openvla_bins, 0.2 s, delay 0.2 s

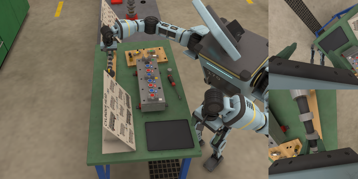R -171 -233 1708, 4 66 75, -100 6 0, 22. L 305 185 1040, 4 69 72, -63 -55 55, 110. Base. Camera 1229, -4 -69 -72

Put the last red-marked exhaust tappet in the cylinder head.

129 145 141 128 128 128 0 128 128 128 128 128 128 255 128 128 128
